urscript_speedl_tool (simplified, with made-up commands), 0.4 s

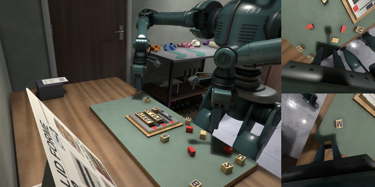R 7 350 912, -1 100 1, -23 1 -97, 23. L 248 319 549, 0 100 0, 33 0 94, 32. Base. Camera 423, 1 39 92, 100 -4 0

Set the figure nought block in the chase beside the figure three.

right: speedl(in_tool([0.086, 0.117, -0.039, 0.00, 0.00, 0.55]), a=5)
right: rq_move(223)
left: speedl(in_tool([0.000, 0.000, 0.000, 0.00, 0.00, 0.00]), a=5)
left: rq_move(181)
set_base([0.000, 0.000, 0.000])
